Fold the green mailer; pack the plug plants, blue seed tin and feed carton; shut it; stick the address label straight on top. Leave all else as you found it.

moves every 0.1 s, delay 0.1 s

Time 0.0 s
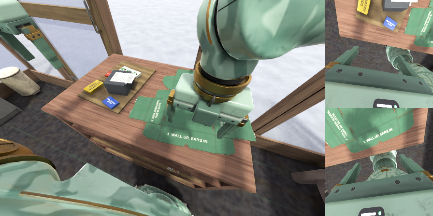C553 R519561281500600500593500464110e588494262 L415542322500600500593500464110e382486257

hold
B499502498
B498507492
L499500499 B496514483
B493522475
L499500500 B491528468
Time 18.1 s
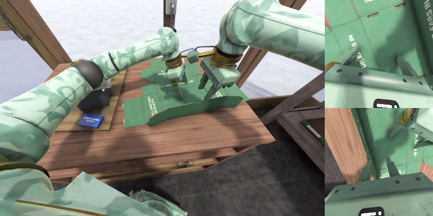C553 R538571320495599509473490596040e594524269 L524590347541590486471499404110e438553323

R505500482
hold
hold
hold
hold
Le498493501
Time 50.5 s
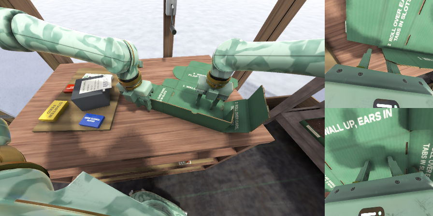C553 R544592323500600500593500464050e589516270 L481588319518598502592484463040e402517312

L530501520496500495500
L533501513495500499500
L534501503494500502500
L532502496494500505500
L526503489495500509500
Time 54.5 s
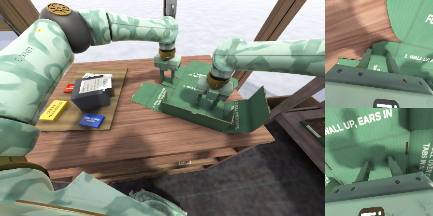C553 R544591323500600500593500464050e589516270 L506590362507600497593492464042e443523324

L509485498
L512484496
L516483495
L520483493498500495500
L524485492496500491500
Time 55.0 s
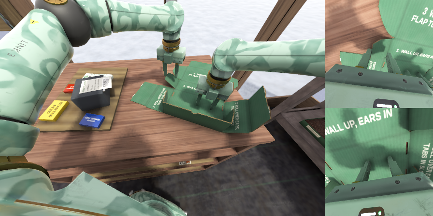C553 R544591323500600500593500464049e589516270 L510580361507600497593492464043e446519323

L528490490496500490500e506498499
L532496489496500490500e508500499
L533504488495501490500
L531512489495501490500
L527519491496500490500
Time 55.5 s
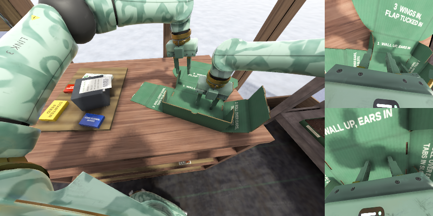C553 R544591323500600500593500464049e588516271 L524573355523597491590475465039e450517322

L522524493496500490500
L516526496496500491500
L515520496497500491500
L512521496498501494500
L509524496
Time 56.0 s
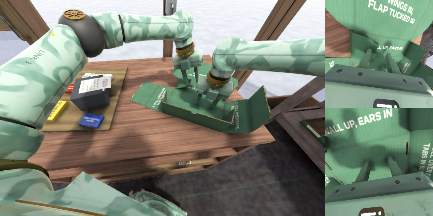C553 R544591322500600500593500464049e589516270 L534583351538591485585459467040e451526324

L505517498
L501506500500500501500
L490493505502500507500
L478478509505499513500e501473496
L469466511506499515500e498464494
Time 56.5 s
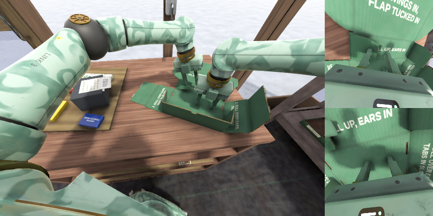C553 R544591322500600500593500464049e588516270 L533584352532594487587465466040e453527323

L465463509506500516500
L460470506505500514500
L455480504503500510500
L450492502501500505500
L447502500
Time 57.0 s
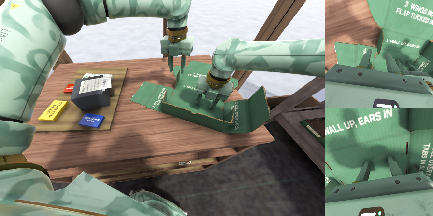C553 R544591323500600500593500464049e588516270 L512570354511599496593489464040e446512321

L447510499
L449515497
L452521494e457506493
L455527492e459509491
L457531491e459516490
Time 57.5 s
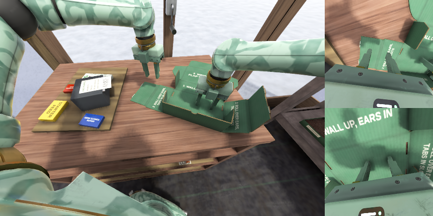C553 R544591323500600500593500464049e589516270 L485577352510599497593489464040e420513319

L460530491
L476519495
L492507499
hold
hold
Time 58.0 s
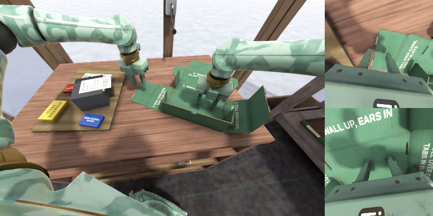C553 R544591323500600500593500464049e588516270 L472587348510599497593489464040e405520314

hold
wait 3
L499507503500500500490
L498513504
L499514504
L500511502
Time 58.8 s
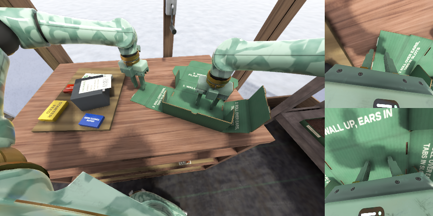C553 R544591323500600500593500464049e588516270 L471589349510599497593490464030e405521315

L501508501
L502505500
L506505498
L510505497
L510504497
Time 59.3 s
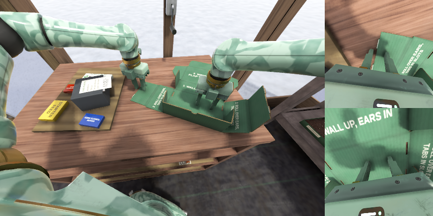C553 R544591323500600500593500464049e589516270 L472592349509600497593491464033e407522316

L508503498
L505500499
L504496500
L504491500
L505487499
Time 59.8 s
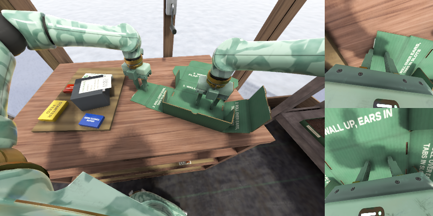C553 R544591322500600500593500464049e589516270 L474591348509600497593491464032e408521316

L507485498
L510483497
L513481496499501498500
L517481495498500496500
L522482493498500495500
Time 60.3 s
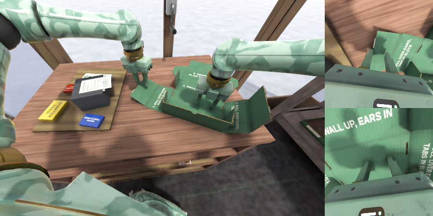C553 R544591323500600500593500464049e589516270 L476582347509600496593491464033e409517316

L526483491498500495507
L532488489498501494500
L535496488498501495500
L535504488
L534511489e524499507
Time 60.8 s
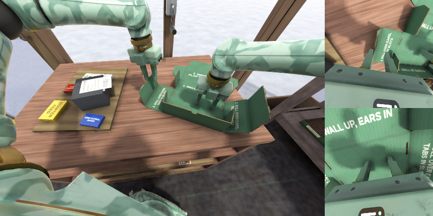C553 R544591323500600500593500464049e589516271 L489572343515599494592484464031e416512317

L530518490500500498500e522503507
L525522493e517506506
L517521496
L510517499
L505508499
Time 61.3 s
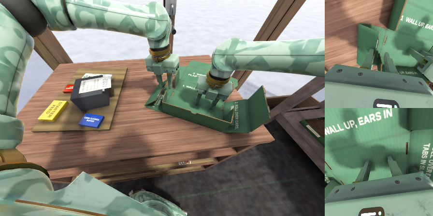C553 R544591323500600500593500464049e588516270 L503579337516598494592482465030e426513320

L499502501500500501500
L485501507502500507500
L471501513505500514500
L464501516507500517500
L466501515507500517500
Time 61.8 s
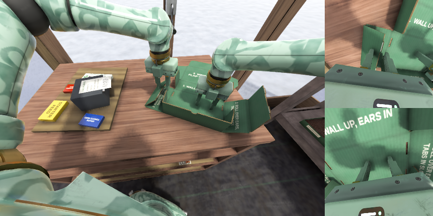C553 R544591323500600500593500464049e588516270 L498581339506600497593493464030e427511320

L479500510504500511500
L492500504
hold
L500501501
L501501501500500500469
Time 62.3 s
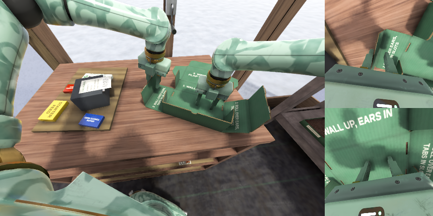C553 R544591323500600500593500464049e588516270 L489581342490599503593510464030e428508319

hold
L500501501
hold
hold
L499496501499500499500
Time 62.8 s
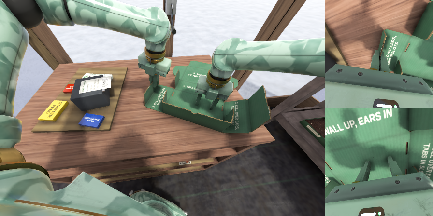C553 R544591323500600500593500464049e588516270 L489580342491600503593510464002e428508319

L500489501499500498500
L503482500499500498500
L506477499
L512474497
L517475495
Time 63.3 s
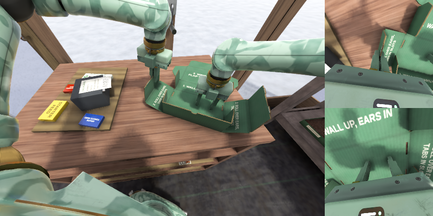C553 R544591323500600500593500464049e589516270 L491572342493600502593507464002e427505317

L522478493
L526481491
L530487490
L530492490
L524498493
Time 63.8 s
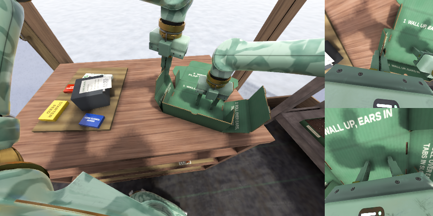C553 R544591323500600500593500464049e589516270 L503561337491600502593509464002e438498315

L515502496
hold
L503505501
hold
hold
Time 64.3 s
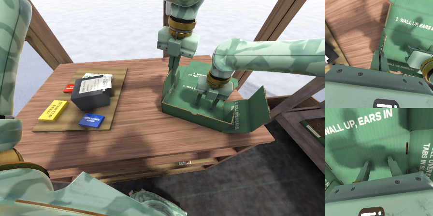C553 R544591323500600500593500464049e589516270 L508559335492600501593508464002e444496314

L501505502501500499538
hold
hold
hold
hold
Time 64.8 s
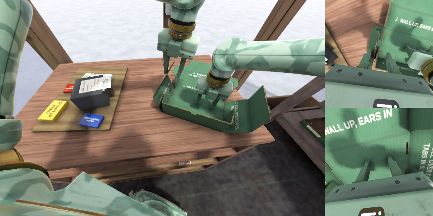C553 R544591323500600500593500464049e588516270 L508560335493600502593508464040e443497314

L501490502
L501473502
L504475512499500499500
L510494528498500499500
L515512541496500499500
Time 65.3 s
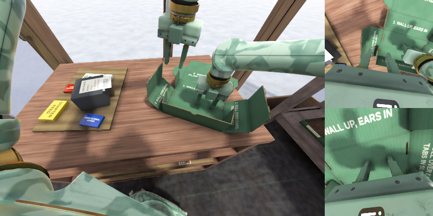C553 R544591323500600500593500464049e588516271 L509552339494600502593506464040e444494313

L517519546496500499500e531536515
Re498503502 L517522546496500498500e535545513
L516526544497500498500e540548508
L511534532498500499500e533545504
L506545517
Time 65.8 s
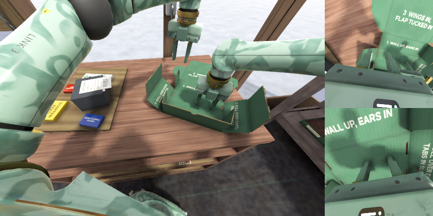C553 R544592323500600500593500464049e588515270 L517563361497600494593500464040e462513319

L502545508500500500500
L501538503
L500526501
L500512501
hold
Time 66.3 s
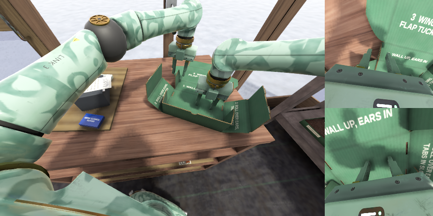C553 R544592323500600500593500464049e588515270 L518581364497600493593500464040e465527320

hold
L500501501500500500460
L501501499
L502500498
L502500499
L500500500
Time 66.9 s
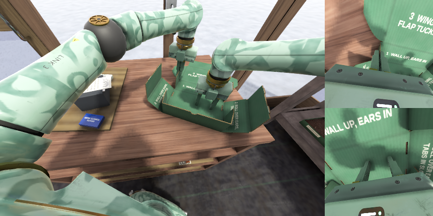C553 R544592323500600500593500464049e588515270 L519581363498600494593500464002e465527321

hold
hold
L498498498500500500506
L497495496
L496492492
L495491490500500501500
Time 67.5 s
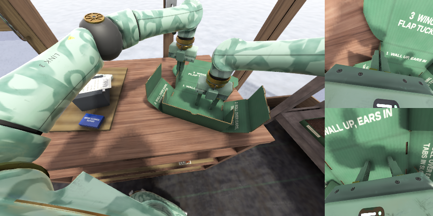C553 R544591323500600500593500464049e588515270 L519580362498600495593500464003e462526321

L494490488501500500500
L494491487503501499500
L494492486507501498500
L495494486511501496500
L495496486513501495500
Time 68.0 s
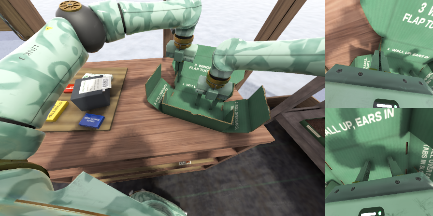C553 R544591322500600500593500465049e588515270 L516576356501600503594500465003e451521323

L495497486513501494500
L495499486513501494500
L495500485513501495500
L495502485512501495500
L495504484509501496500
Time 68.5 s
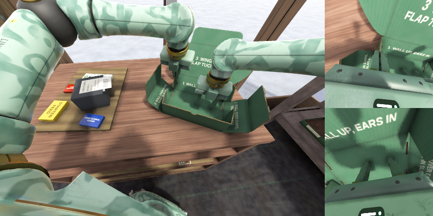C553 R544592323500600500594500465049e588515270 L514574350511594531594501465003e436518323

L495509482504501498500
L494513481
L494517482
L495520484
L496522487494501502500
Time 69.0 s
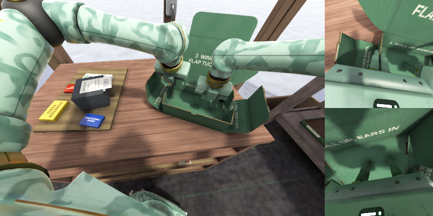C553 R544592323500600500594500465049e588516271 L511577342515590541594500465003e431519323

L497523489490501504506
L498520493488501505500
L499516495487501505500
L500511498491500503500
L501508500496501502500
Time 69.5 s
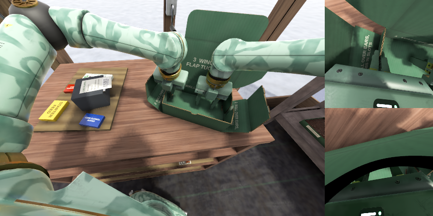C553 R544592323500600500594500465049e588516271 L508584336511596528593500464003e432521323

hold
hold
hold
hold
R500495500 L501505501499500501490
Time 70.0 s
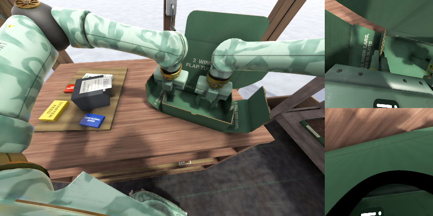C553 R544592323500600500594500465049e588516271 L508585336510596525593500464003e432521323

R500479499
R500460495500500500500 L501505501
R498451489 L500505500
R496455481 L500505501498501501500
R494464473 L500505501497501501500
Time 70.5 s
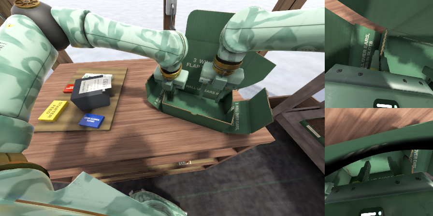C553 R543575319500600500593500465050e589507266 L508584336510596525593500464002e432521323

R490479461 L501505502497500502500
R486494452 L501505502497500502500
R486502449
R488507453 L500506502498500501500
R494518469
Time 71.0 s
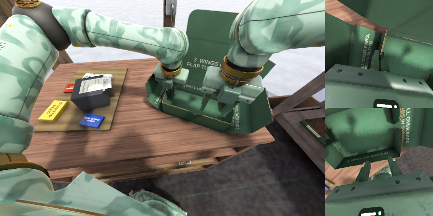C553 R537568296501600501594500465050e593495257 L509584336509597522593499464002e433521323

R502528488
R509523506
R514510513499500501500
R522502496501500505500
R531500473504500508500
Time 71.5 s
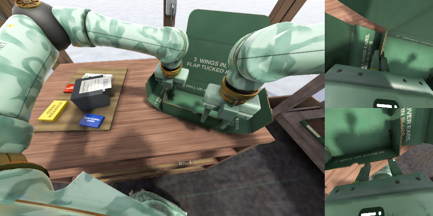C553 R541577293499600500593501465050e597499256 L509584336509597521593499464002e433521323

R540500468506499508500
R546501475507499507500
R550502480508499506500
R552502481508499505500
R552503482508500504500
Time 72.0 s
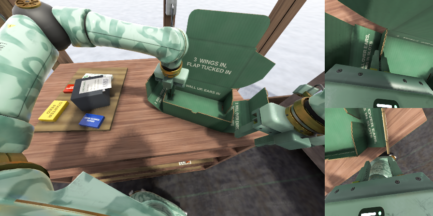C553 R564577279485598513593519467050e623509228 L509584336509597521593499464002e432521323

R551503484508500504500
R547502492508500504500
R541501504509501502500
R531501527508503499500
R522501547508505498500e501490524
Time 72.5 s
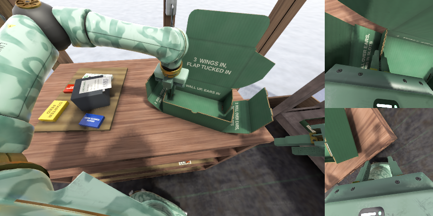C553 R588578276478593529591530470050e631527196 L509584337509597521593499465002e432521323

R516500557508505497500e498485535
R514500557509505497500e497488536
R506506550508505499500 L500506501
R498510539507504501500
R496507522
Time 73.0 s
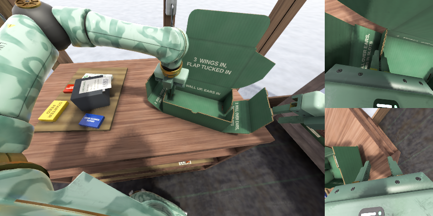C553 R595580303484589543589532467050e630522212 L509584336509597521593499464002e433521323

R498502508
hold
hold
R486504507503501508500
R473507512506501515500
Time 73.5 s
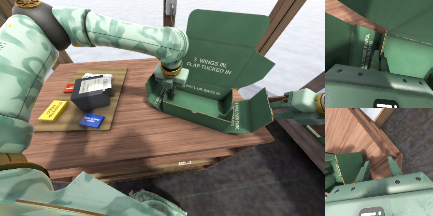C553 R593581307483587546588535467050e630523216 L509584336509597521593499464002e433521323

R471505512507500517500
R471500511507500518500
R470497511507500517500
R471495512506499516500
R474491510503499510500
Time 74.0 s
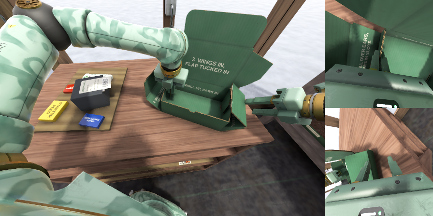C553 R579578313458570558571565473050e630529216 L508584337508597522594500466003e432521323

R479488508500499504500e497493513
R479486508499499500500e495486517
R478487509499500498500
R475491510499500496500
R474496510498500495500
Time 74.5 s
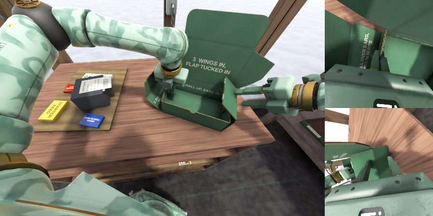C553 R567572317454567558567569474050e629525222 L508584337509597522594499465002e432521323

R481499507496500491500
R490502503494500486500
R496504502493500483500
R498504501493500483500
R499505501493500483500e479475522 Le502504501
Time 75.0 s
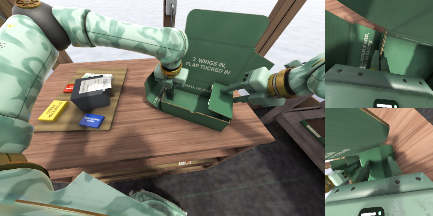C553 R560572320471581551581549468050e622515236 L508584337509597522594499465002e433521323

R499505501493499483500 Le503499500
R499505501493500482500
R499506500493500482500
R499507500493500483500
R500508500494500484500
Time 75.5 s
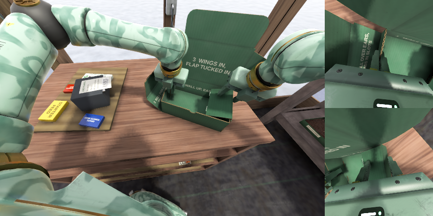C553 R560575320499592540592516464050e609503247 L508584337509597522594499465002e433520323

R500513500495500488500
R502519500497500493500
R507520497
R512517495499500499500
R509509496
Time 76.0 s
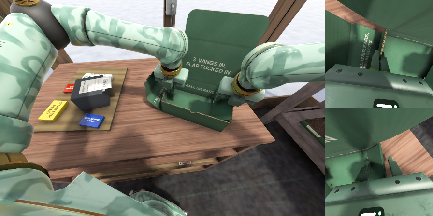C553 R561582320513593535593500464050e601501255 L508584337509597522594499465002e433520323

hold
hold
hold
R501503500
hold
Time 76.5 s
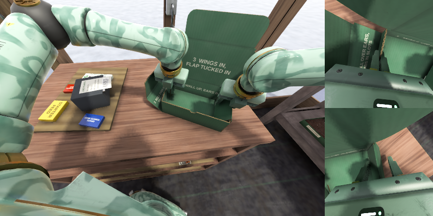C553 R563583319513593535593500464050e602502254 L508584337509597522594499465002e433520323

hold
hold
R503503499500500500460
R505503498500500500460
R506502498500500499471
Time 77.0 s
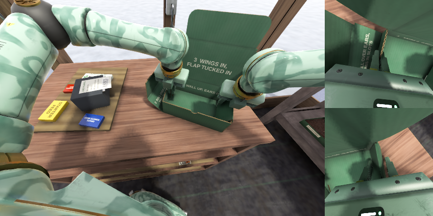C553 R562584319513593535593501464026e602502254 L509584336509597521593499463003e433520323

R504502499
R503503499
R502505499
hold
hold
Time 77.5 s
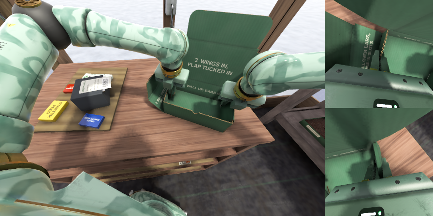C553 R564585319514592536593500463017e602503254 L509585336509597521593499463002e433521323

R500504500
hold
hold
hold
hold
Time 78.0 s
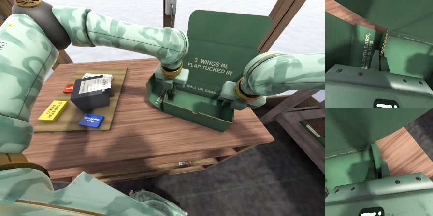C553 R564585319514592535593500463013e602503254 L509585336509597521593499463002e433521323

hold
hold
hold
R498503501499499501504
hold
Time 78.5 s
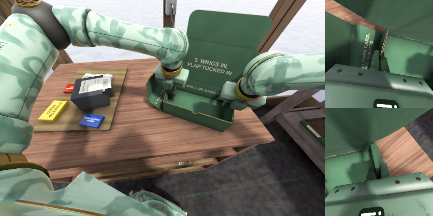C553 R564585319514592535593499463011e602503254 L509585336509597521593499463002e433521323

hold
hold
hold
R498502501499499500504
hold
